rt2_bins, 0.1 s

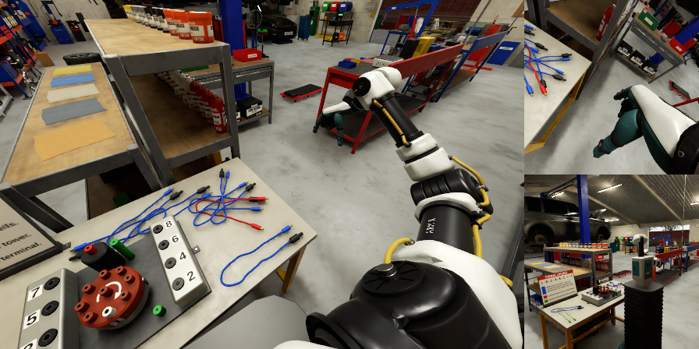R 457 -545 298, -6 8 -99, 100 8 -5, 72, tips 15 -12 123, 15 105 124, 6 44 75, -10 40 66, -21 39 60. Base. Head -30 42. Camera 76 -49 651, 62 -37 -69, -50 -87 1

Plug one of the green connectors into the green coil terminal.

0 132 138 130 128 128 131 65 128 128 128 128 128 128 128 128 128 128 128 128 128 128 128 128 128 128 128 128
